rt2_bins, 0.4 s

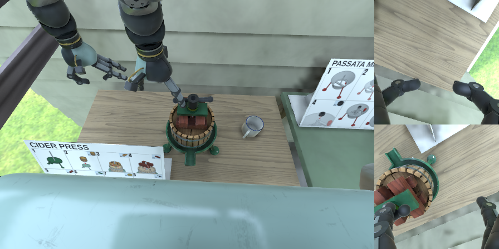R 427 104 315, 0 1 -100, 40 91 1, 126, tips 0 -78 144, 23 102 129, 0 73 146, -23 102 130. L 515 356 269, -3 1 -100, -35 94 2, 46, tips 0 33 129, 23 -101 131, 0 -31 130, -23 -103 129. Base. Camera 119 6 695, 48 2 -88, 5 -100 0

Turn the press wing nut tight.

0 168 111 128 128 128 128 0 128 130 128 128 128 128 128 128 128 128 128 128 128 128 128 128 128 128 162 128 128 128 128 128 128 128 128 128 128 128 128 128 128 128
